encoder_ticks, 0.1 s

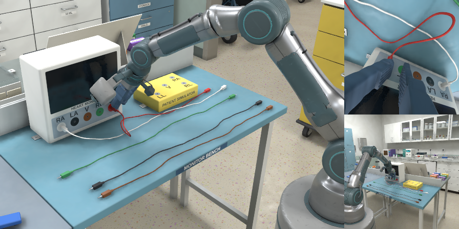R joints -34 37 85 -5 28 9, 650 406 98, 44 25 -86, -48 88 1, 17. Torso joints 49. Base. Camera -559 832 805, 76 -40 -50, -45 -89 3
1661,2463,3017,1995,2365,2151,17,49,0,0,2048

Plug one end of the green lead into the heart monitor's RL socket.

1646,2454,3028,2108,2368,1974,17,48,0,0,2048
